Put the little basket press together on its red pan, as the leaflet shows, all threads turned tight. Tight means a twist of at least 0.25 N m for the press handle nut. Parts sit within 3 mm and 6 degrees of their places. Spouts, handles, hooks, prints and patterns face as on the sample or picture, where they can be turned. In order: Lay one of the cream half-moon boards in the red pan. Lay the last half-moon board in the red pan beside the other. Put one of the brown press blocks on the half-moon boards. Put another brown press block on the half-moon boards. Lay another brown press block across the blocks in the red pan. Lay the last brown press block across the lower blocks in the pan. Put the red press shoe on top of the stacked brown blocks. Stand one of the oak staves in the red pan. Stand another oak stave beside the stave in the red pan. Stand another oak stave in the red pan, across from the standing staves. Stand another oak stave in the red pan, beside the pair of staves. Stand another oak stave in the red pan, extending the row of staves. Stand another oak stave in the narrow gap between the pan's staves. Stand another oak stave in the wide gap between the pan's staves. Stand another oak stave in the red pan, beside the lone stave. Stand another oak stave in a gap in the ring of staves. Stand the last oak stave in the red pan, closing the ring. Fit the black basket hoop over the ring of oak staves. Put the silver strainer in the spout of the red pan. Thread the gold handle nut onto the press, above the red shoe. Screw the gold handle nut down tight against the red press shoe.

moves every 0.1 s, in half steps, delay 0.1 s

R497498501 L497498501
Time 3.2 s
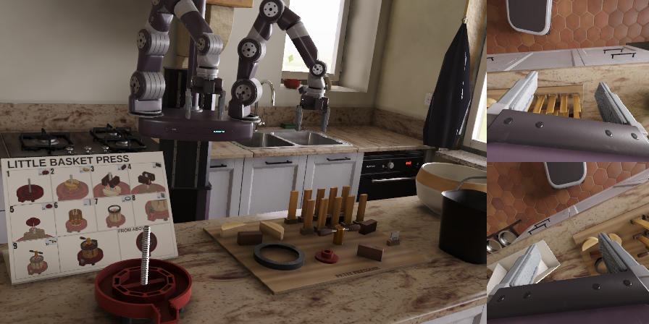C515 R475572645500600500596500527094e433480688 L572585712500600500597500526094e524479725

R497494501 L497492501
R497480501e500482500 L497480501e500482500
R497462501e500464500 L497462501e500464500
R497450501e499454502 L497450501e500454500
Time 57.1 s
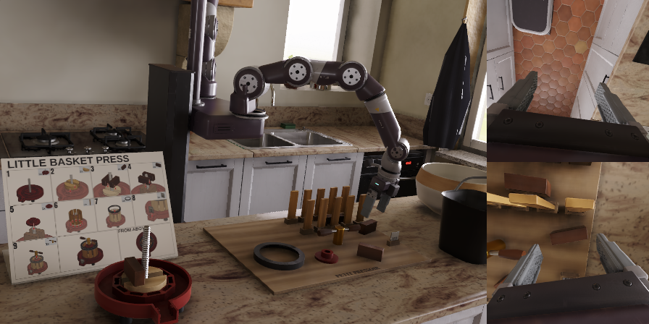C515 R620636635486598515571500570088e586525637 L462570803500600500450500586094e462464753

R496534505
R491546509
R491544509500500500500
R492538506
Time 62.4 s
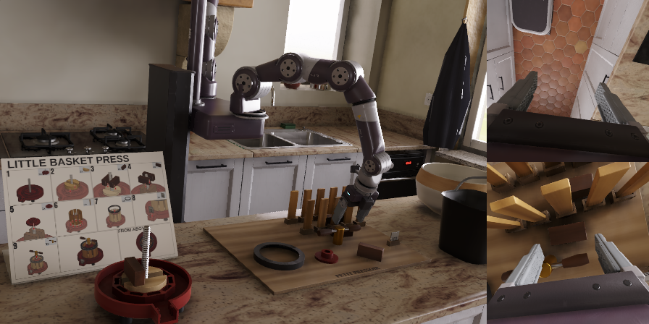C515 R596638620484592535591500541084e576524616 L462569803500600500450500586094e462464753

R492532513
R490542517499500498500
R490542517
R492534513
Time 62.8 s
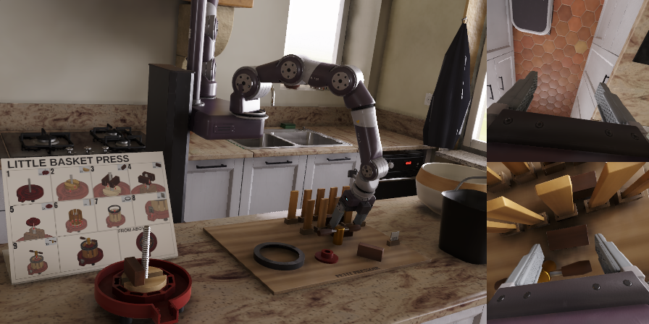C515 R595644622484592535591500541084e577529617 L462569803500600500450500586094e462464753

R493524510
R496512505
hold
R498498501
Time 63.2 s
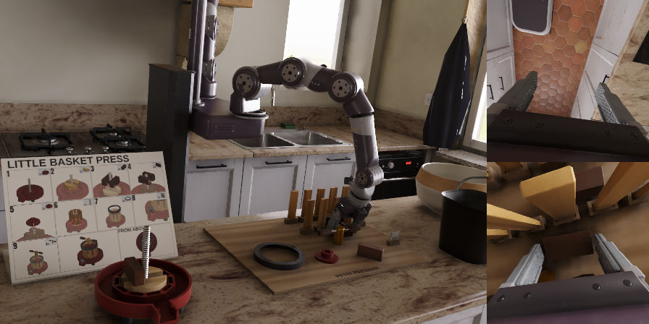C515 R594650624484593534591500541084e578533618 L462569803500600500450500586094e462464753

R498498501500500500460
R498498501500500500460
R498498501500500500460
R498498501500500500490
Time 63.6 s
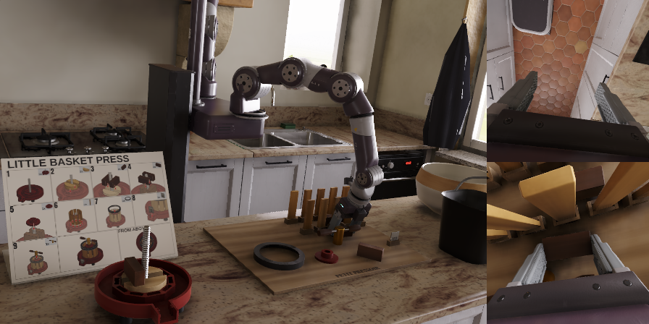C515 R594650624484593534591500541071e578533618 L462569803500600500450500586094e462464753

R498494501500500500490
R498476501500500500490
R497454500
R494424492498502501500
R489408481496504505500
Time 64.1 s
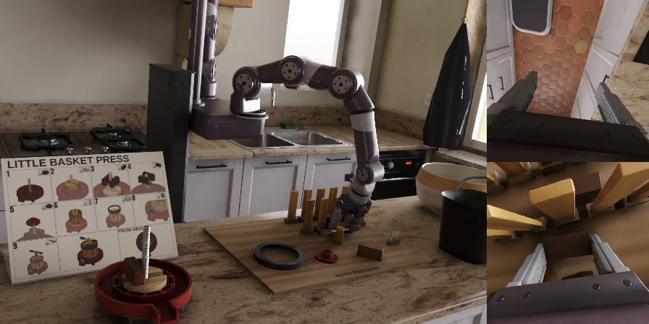C515 R594646624485593534591500541071e578529618 L462569803500600500450500586094e462464753

R478414455490512510500
R467436425484518516500
R457466405479522519500
R456492396477526519500
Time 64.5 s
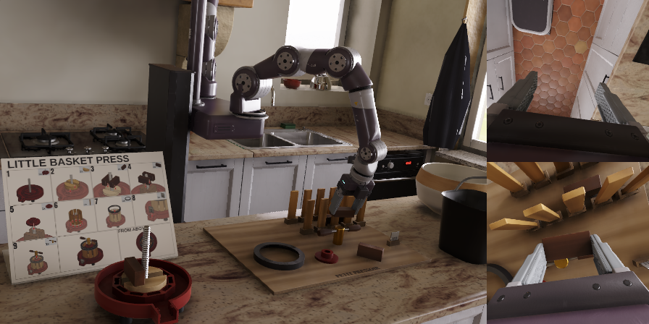C515 R590629615482594530594507534071e572515616 L462570803500600500450500586094e462464753

R452508394474526518500
R450514398471526518500
R449516404470526516500
R447514408470526516500
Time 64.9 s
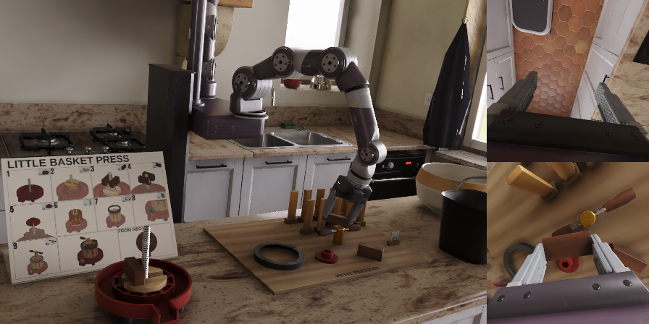C515 R581630594474595518596524513071e567516607 L462569803500600500450500586094e462464753

R442514411472526515500
R440514415470526514500
R438514419469526512500
R437514422466526511500
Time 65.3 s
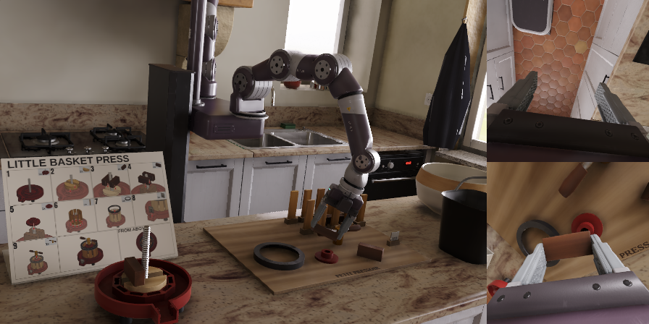C515 R570633576466594505593534490071e563521600 L462569803500600500450500586094e462464754

R435514426466526511500
R434514431468524510500
R431514434467524509500
R429512435467524509500
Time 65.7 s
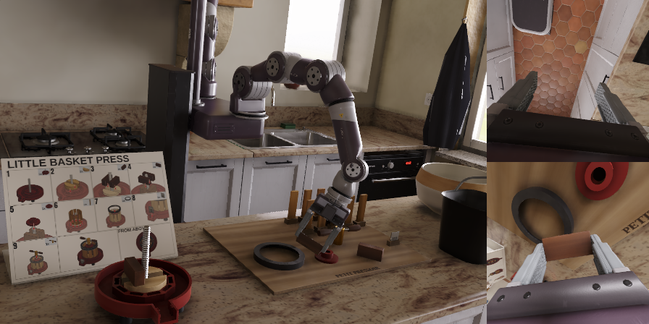C515 R557636560459591492586536465071e557525595 L462569803500600500450500586094e462464754

R429512438466524507500
R427512442465524505500
R426512444465524505500
R426512444465522505500
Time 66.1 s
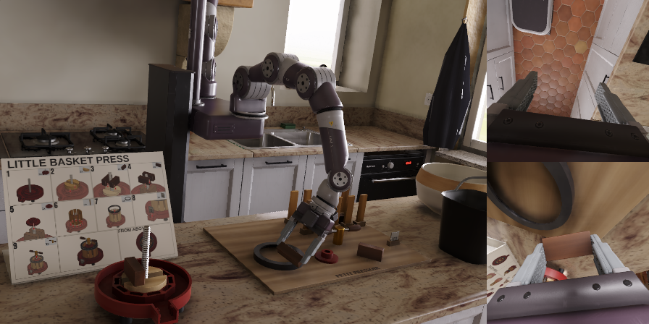C515 R542639547452586480577529443071e551531590 L462569803500600500450500586094e462464754

R426512444463522504500
R426512444464522501500
R427512446464520501500e465532478
R431512448467518501500e465538481 Le498500501
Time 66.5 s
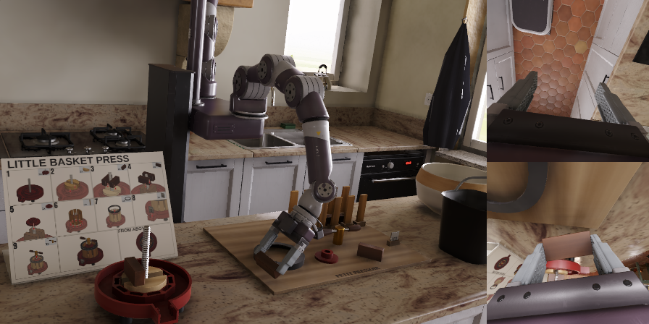C515 R527642535446578468565515426071e543537587 L462569803500600500450500586094e462464753

R449518463474514501500
R471522479483508500500
R488518494
hold
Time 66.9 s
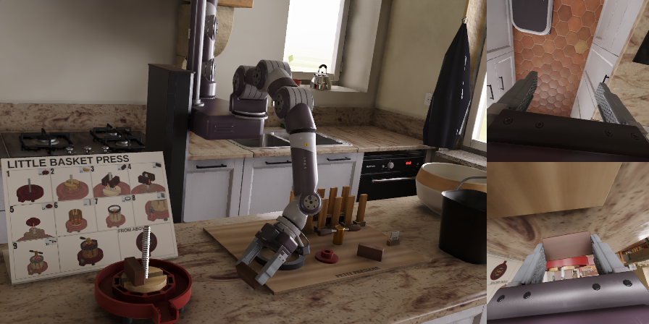C515 R516646527442572461557501418071e538545584 L462569803500600500450500586094e462464754

hold
hold
hold
hold
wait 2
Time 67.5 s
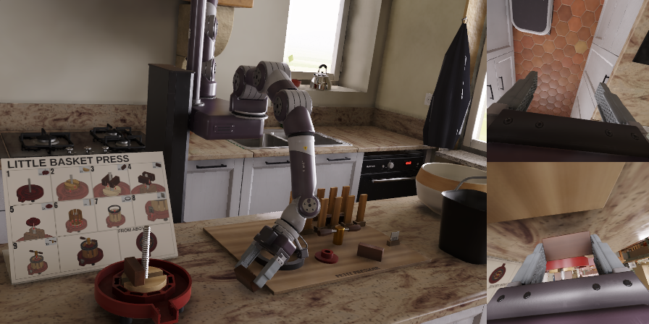C515 R516647527442571460557500418071e537546584 L462569803500600500450500586094e462464754

hold
R501498504498500501500
R502502506
R503506505498502501500
R502508503
R500506503498500501500
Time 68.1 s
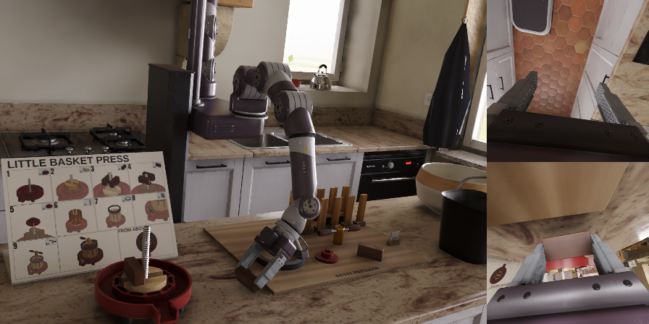C515 R516648527442571460557500418071e538547584 L462569803500600500450500586094e462464754

R500506503
R500506503
R500506503
R500504503
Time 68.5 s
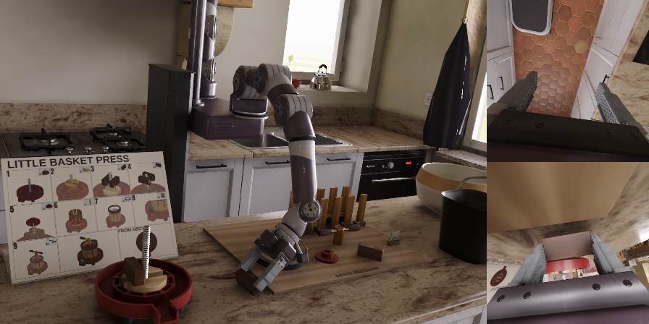C515 R516650527441570459557500418071e538550585 L462569803500600500450500586094e462464754

hold
hold
hold
R500498500500500500500
hold
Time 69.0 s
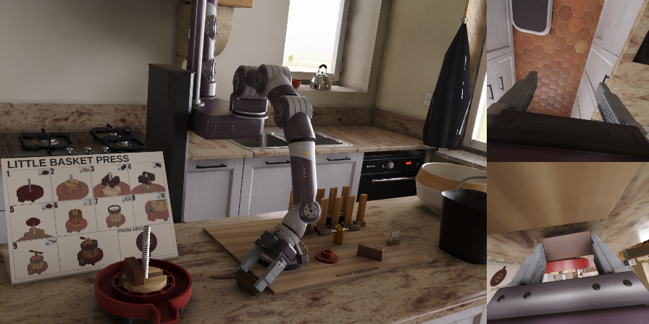C515 R516650527441570459557500418071e538550585 L462569803500600500450500586094e462464754

hold
R500498503
R500498503500500500510
R500498503500500500508
hold
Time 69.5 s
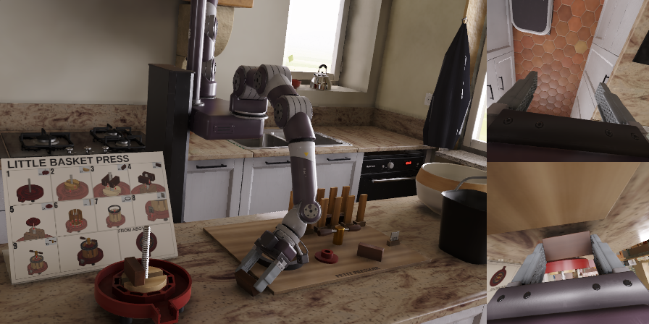C515 R516650527441570459557500418079e538550585 L462569803500600500450500586094e462464754

R509490509
R520478518
R524460527504500495500
R520444532508500487500
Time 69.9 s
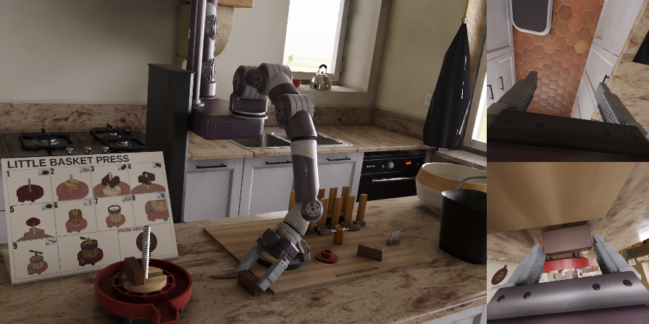C515 R518648528441570459557500418079e539548585 L462569803500600500450500586094e462464754

R510430535515502480500
R499424537520502473505
R494422536522502469500
R493422535521502468500
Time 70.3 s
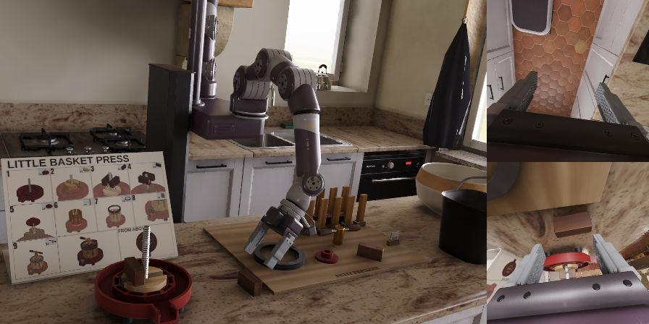C515 R521635535451580466557500418083e538528586 L462569803500600500450500586094e462464754

R495422535522502469500
R497422537522500469500
R495420535524500468500
R495418535524502468500
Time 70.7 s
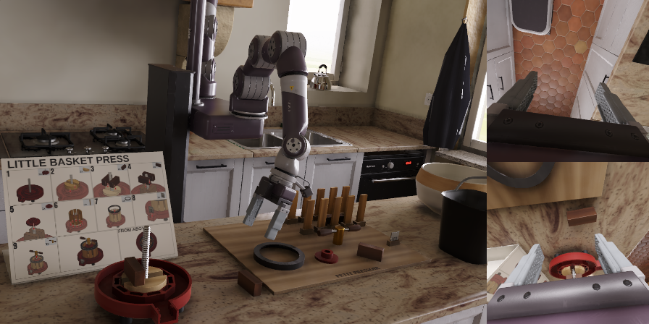C515 R520620542470593479557500418084e529506589 L462569803500600500450500586094e462464754

R495420535522502469500
R497422534522500469500
R499434530518500473500
R502450523512500479500
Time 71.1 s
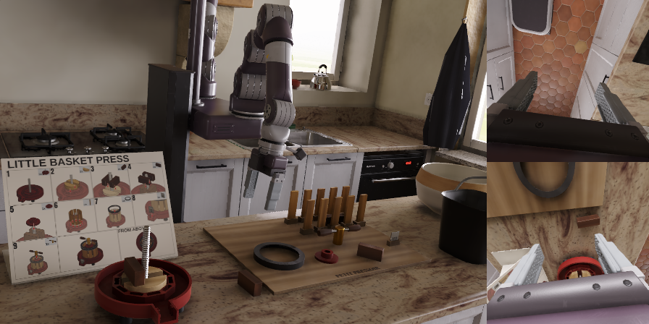C515 R519603548491599494557500418084e519491594 L462569803500600500450500586094e462464754

R502470513509500489500
hold
hold
hold
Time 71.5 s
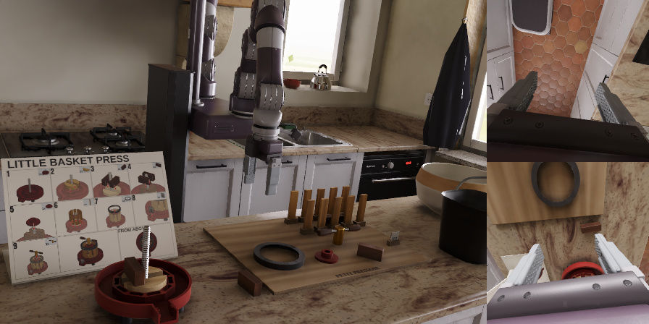C515 R519597552500600500557500418084e515487597 L462569803500600500450500586094e462464754

hold
R501518492496500505504
R504544478491500511500
R506572464487500519500
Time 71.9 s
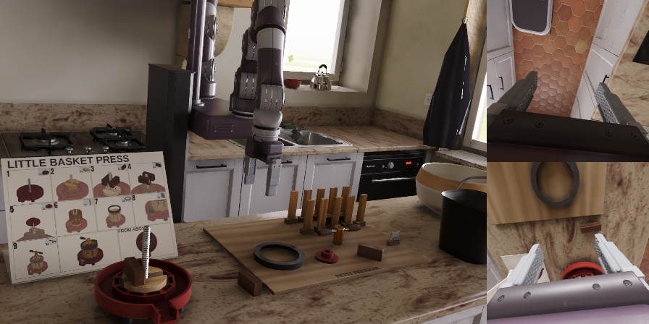C515 R519598550499600500557500418086e516488596 L462569803500600500450500586094e462464754

R509590454483500524500
R512602448481500525500
R512602448481500525500
R512600448480500527500
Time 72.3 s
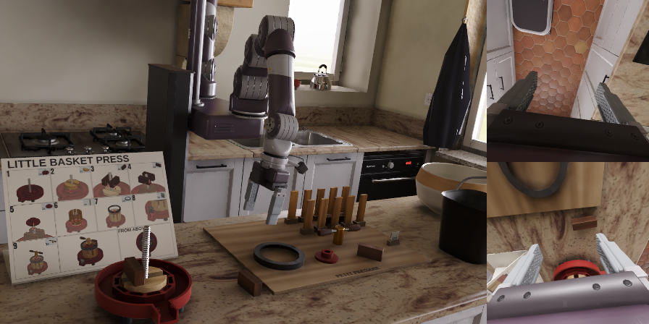C515 R520615541484598490556501417088e523502588 L462569803500600500450500586094e462464754

R510592451479500525500
R503576463483498517500
R497552478490498510500
R495526489
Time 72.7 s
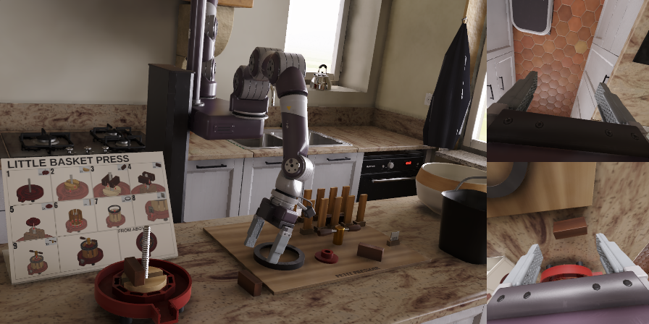C515 R522635532468593479556501417088e530524582 L462569803500600500450500586094e462464754

R498508497
hold
hold
R494514499498500501500
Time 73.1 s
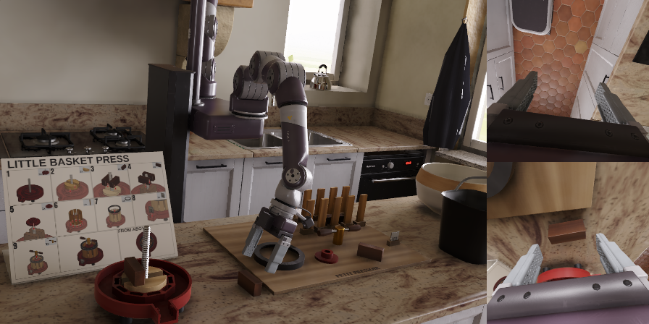C515 R521638530467592477557500418088e531528581 L462569803500600500450500586094e462464754

R487530495
R483542493
R484540492
R487534495
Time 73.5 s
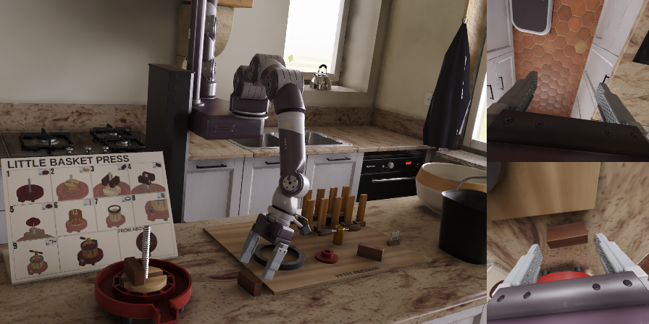C515 R519644529466591477556500417088e529534580 L462569803500600500450500586094e462464754

R490524497
R494512499
hold
hold
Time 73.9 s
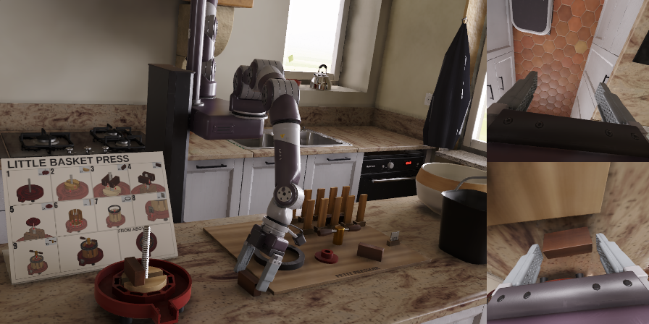C515 R517650527466591477556500417088e528540579 L462569803500600500450500586094e462464754

R500498503500500500460
R501498502500500500460
R501498502500500500460
R500496503500500500490
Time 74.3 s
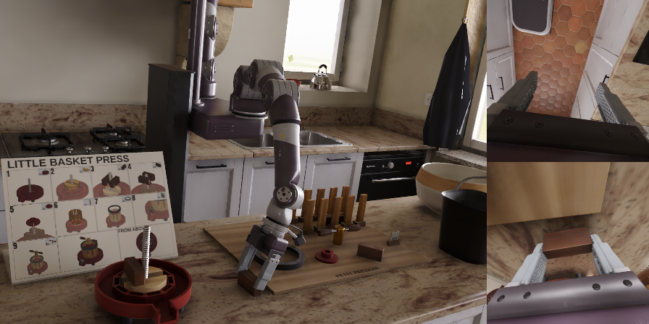C515 R517650527466591477556500417071e528540579 L462569803500600500450500586094e462464754

R500494503500500500490
R501478504498500501490
R504456509
R518436529500502500500
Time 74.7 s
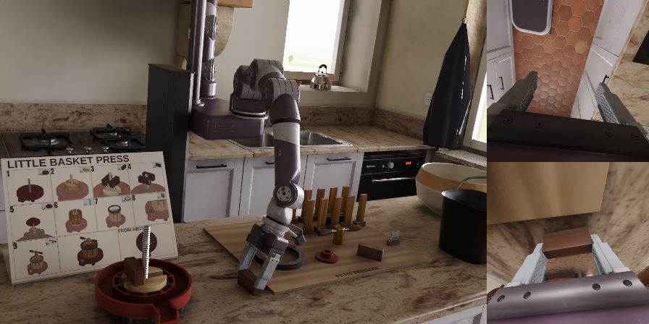C515 R517648527466591477557500418071e528538580 L462569803500600500450500586094e462464754

R529426551502506499500
R535420563500506500500
R535424563501506502500e527414528 Le500502500
R527440552503506500500
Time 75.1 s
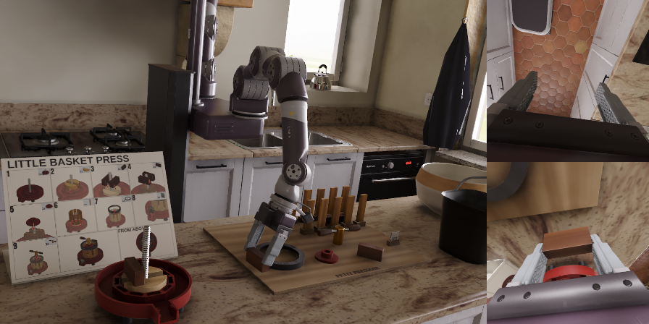C515 R522634535466591477555499416071e532522584 L462569803500600500450500586094e462464754

R518458536
R509478520
R503492508500502500500
hold
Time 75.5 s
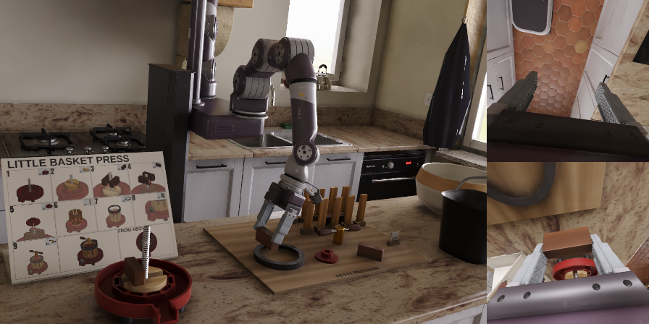C515 R526625543465591478553500415071e535512588 L462569803500600500450500586094e462464753

hold
hold
B494500500
B483500500
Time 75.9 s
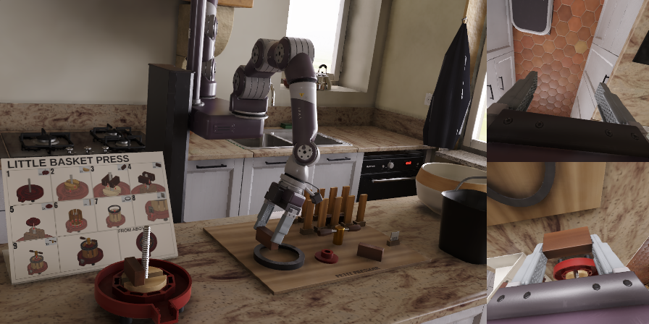C515 R526625543465591479552500414071e535512588 L462569803500600500450500586094e462464753

B470500499
R490498497 B460501499
B451501499
B443501499
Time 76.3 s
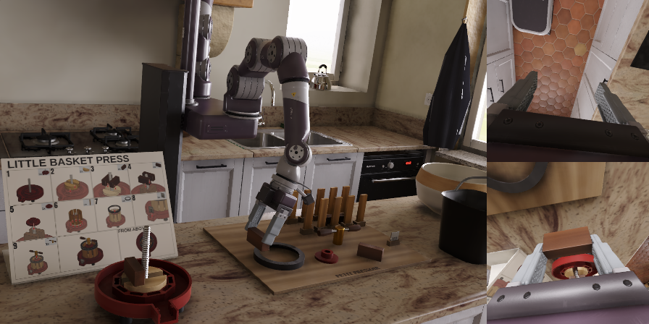C515 R518625538465591478552500414071e525512582 L454570798500600500450500587094e453464748

B440500499
B439501499
B440501499
B444501499
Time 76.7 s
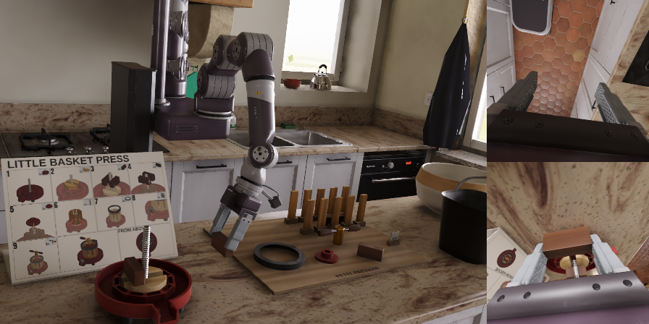C515 R495625525465591479551500414071e504512570 L432569785500600500450500587094e432464736

B450500499
B459500499
B470500499
B483500499
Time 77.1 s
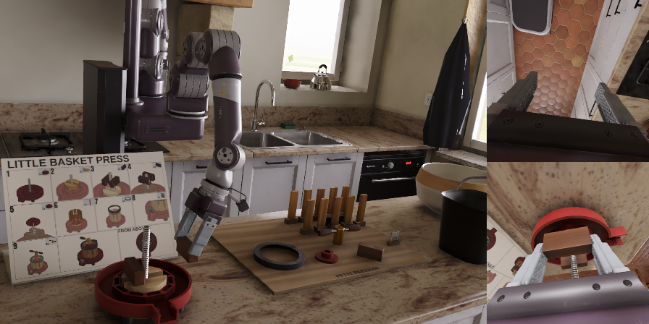C515 R476625515466591479551500414071e486512560 L413569775500600500450500587094e414464726

hold
hold
hold
R498498501
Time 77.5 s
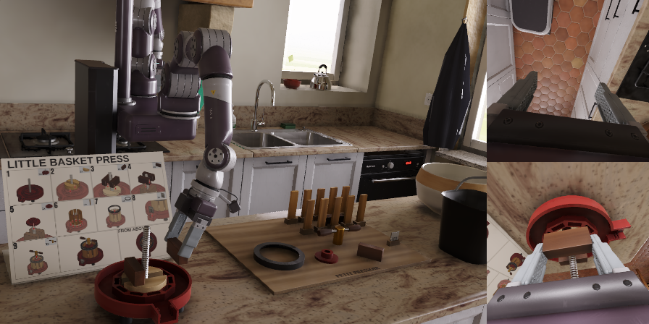C515 R473625513465591479551500414071e482512558 L411569773500600500451500587094e411464724

R493498497500500500500
hold
hold
hold
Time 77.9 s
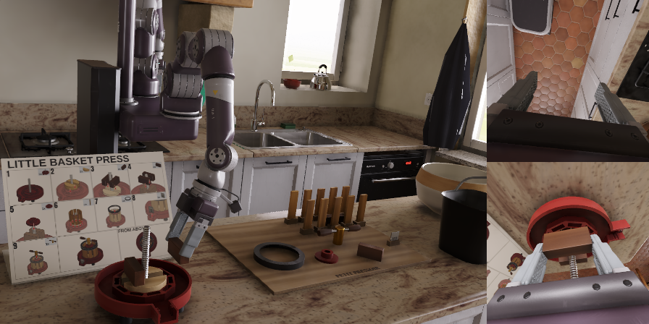C515 R473625513465591479551500414071e482512558 L411569773500600500450500587094e411464724

hold
hold
R486500495
R471504487
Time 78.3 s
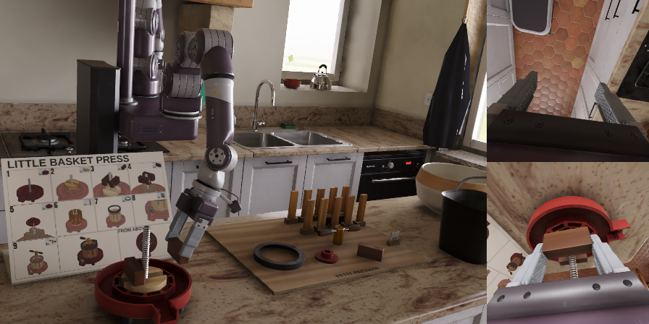C515 R473625513465591479551500414071e482512558 L411569773500600500450500587094e411464724

R454508477
R448510473
R460516479
R481520491
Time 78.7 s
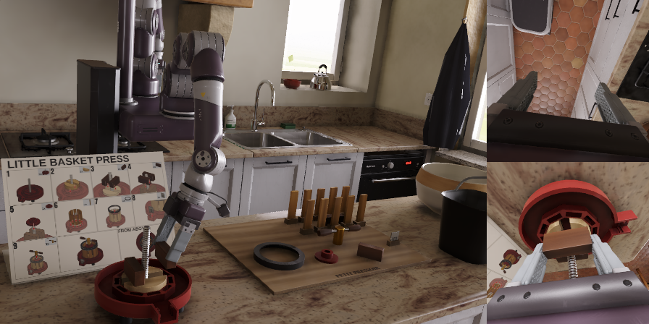C515 R465627508465591479551500414071e476514555 L411569773500600500450500587094e411464724

R497514500
R502504503
hold
hold
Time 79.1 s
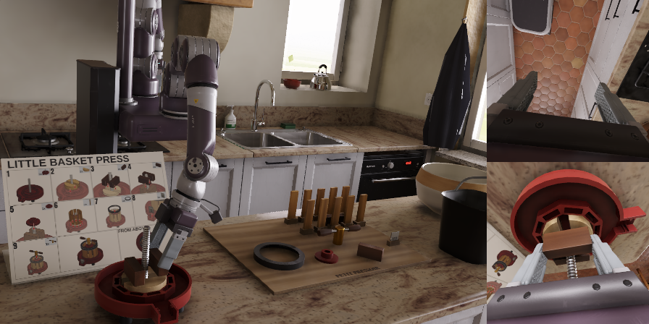C515 R462630507465591479551500414071e475518553 L411569773500600500450500587094e411464724

R496502501502500499500
R492506499
R492508499500498497500
R494510499
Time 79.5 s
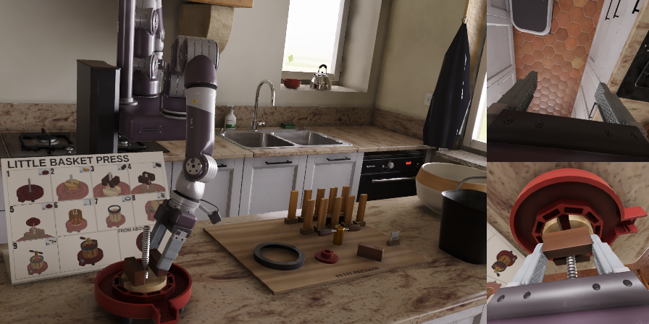C515 R462631506465592480551500414071e474518553 L411569773500600500450500587094e411464724

R496512501
R500510503
R501506502
hold
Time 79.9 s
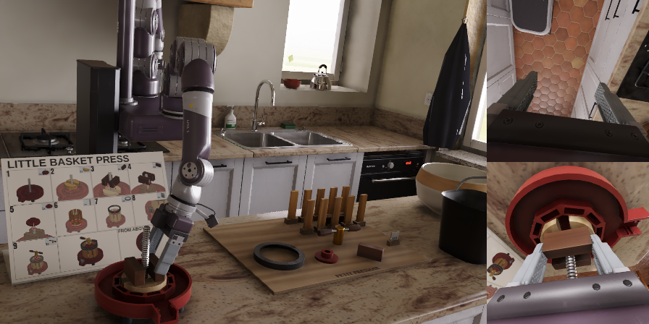C515 R461634506466592479552500415071e473520552 L411569773500600500450500587094e411464724

hold
hold
R500500503500500500510
R500500503500500500508
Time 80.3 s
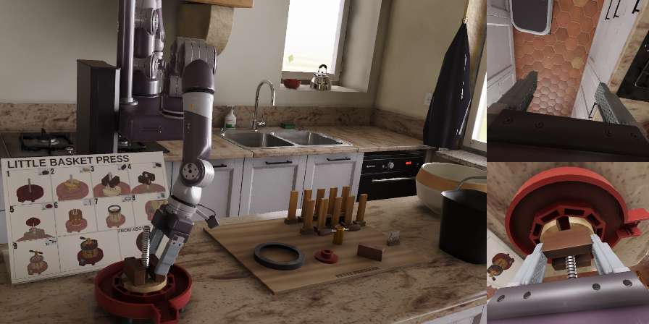C515 R461634506466592479552500415071e473521552 L411569773500600500450500587094e411464724

hold
hold
R502494503
R507478507
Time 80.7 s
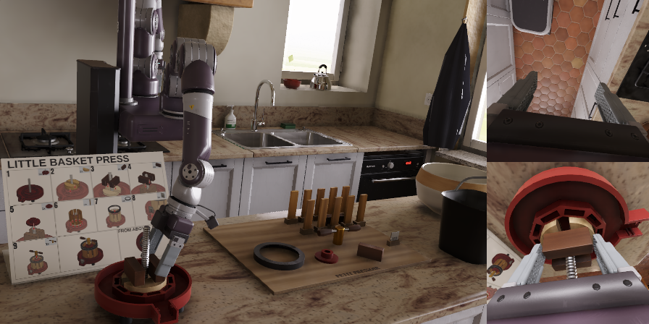C515 R461634506466592479552500415079e473521552 L411569773500600500450500587094e411464724

R517464513
R532458531502496499500
R547462552504488499500
R563472570506482498500
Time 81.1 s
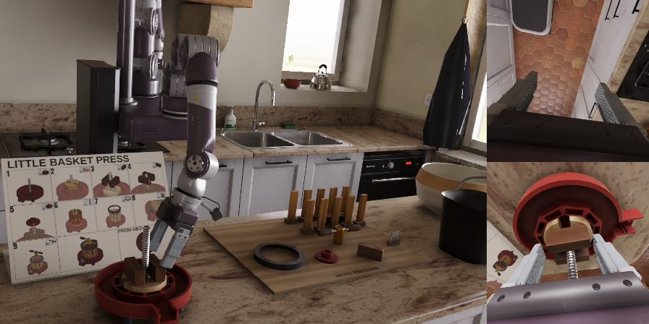C515 R464629509467592479553500415079e475515555 L411569773500600500450500587094e411464724

R572484583508478497509
R576492588508476497500
R576492588509474499500
R576492588509474499500
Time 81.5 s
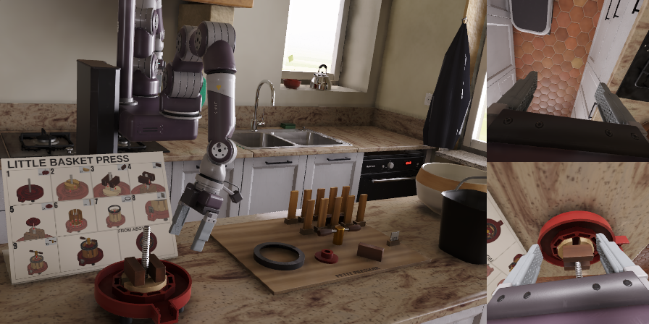C515 R478625524471593478565502424088e484507563 L411569773500600500450500587094e411464724

R576492588508474497500
R576492588506476495500
R576492588508476497500e554480547 Le500502500
R577492590508474497500
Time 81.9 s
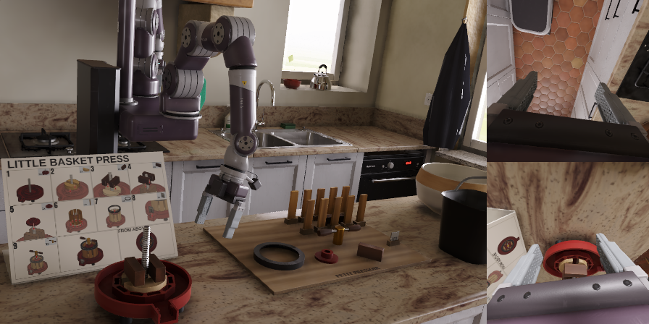C515 R494623541476595478578505437088e495503573 L411569773500600500450500587094e411464724

R578492587508474497500
R578492587506474495500
R575492587505474496500
R575492587505474496500
